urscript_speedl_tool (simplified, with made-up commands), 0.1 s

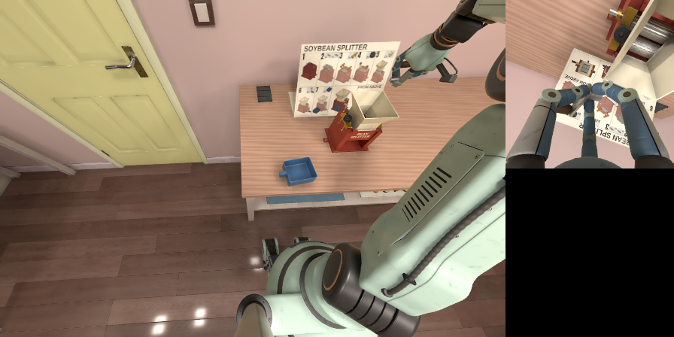R 491 366 528, 13 93 35, -98 7 16, 10, tips 0 -10 144, 12 6 146, -15 7 146. Base. Camera 620, 0 89 46, 100 0 0

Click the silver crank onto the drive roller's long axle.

speedl(in_tool([0.152, -0.160, 0.158, -0.24, 0.64, -0.42]), a=5)
rq_move(198)
set_thumb([0.000, 0.000, 0.000])
set_index([0.000, 0.000, 0.000])
set_middle([0.000, 0.000, 0.000])
set_base([0.000, 0.000, 0.00])
